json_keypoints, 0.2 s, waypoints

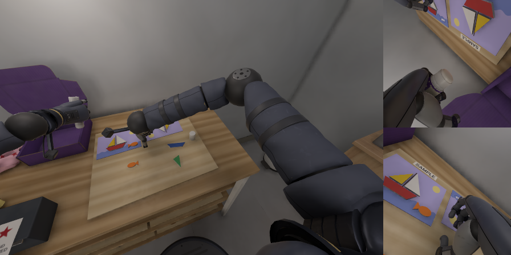R 581 46 46, 1 1 -100, 100 4 1, 23, tips 17 20 107, 17 74 108, 6 43 74, -10 40 66, -22 39 59. L 697 276 177, 86 40 -32, -32 91 28, 9, tips 15 -12 124, 19 -37 68, 5 -35 67, -9 -32 62, -28 -85 109. Base. Camera 128 -26 533, 67 -22 -71, -32 -95 0
{"right": {"points": [580.5, 45.2, 165.6, 559.7, 45.5, 45.4, 603.0, 47.4, 45.8], "thumb": [16.8, 20.2, 106.7], "index": [16.6, 73.5, 107.9], "middle": [6.3, 43.5, 74.0], "ring": [-10.2, 40.4, 65.9], "little": [-21.6, 39.1, 59.4]}, "left": {"points": [594.1, 227.9, 214.4, 692.7, 289.1, 180.7, 702.0, 262.8, 172.5], "thumb": [15.3, -11.8, 124.2], "index": [19.4, -36.7, 68.5], "middle": [5.3, -35.2, 67.4], "ring": [-9.3, -32.3, 62.2], "little": [-27.6, -84.6, 109.3]}, "base": [0.0, 0.0, 0.000]}

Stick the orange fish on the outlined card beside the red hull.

{"right": {"points": [504.9, 103.8, 151.5, 483.8, 104.6, 31.4, 526.9, 106.6, 31.6], "thumb": [16.6, 19.3, 107.6], "index": [16.6, 73.4, 107.9], "middle": [6.3, 43.6, 73.2], "ring": [-10.2, 40.4, 66.1], "little": [-20.9, 39.3, 58.5]}, "left": {"points": [593.9, 228.1, 214.7, 691.9, 290.7, 180.7, 702.0, 261.5, 171.5], "thumb": [15.3, -12.1, 124.2], "index": [19.8, -39.7, 64.4], "middle": [5.4, -38.8, 62.5], "ring": [-9.3, -35.8, 57.5], "little": [-27.6, -85.4, 109.3]}}
